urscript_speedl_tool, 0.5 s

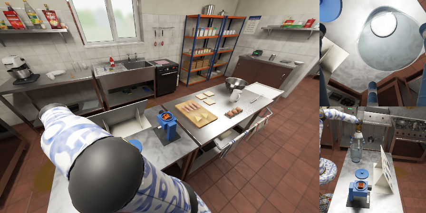R -327 481 265, 2 100 3, -74 4 -67, 142, tips 0 -82 147, 71 41 147, -71 41 147. Base. Camera 714, 0 61 79, 100 0 0

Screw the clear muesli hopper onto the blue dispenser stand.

speedl(in_tool([0.008, 0.071, 0.006, -0.07, -0.01, -0.71]), a=5)
rq_move(0)
set_thumb([0.000, 0.000, 0.000])
set_index([0.000, 0.000, 0.000])
set_middle([0.000, 0.000, 0.000])
set_base([0.000, 0.000, 0.000])
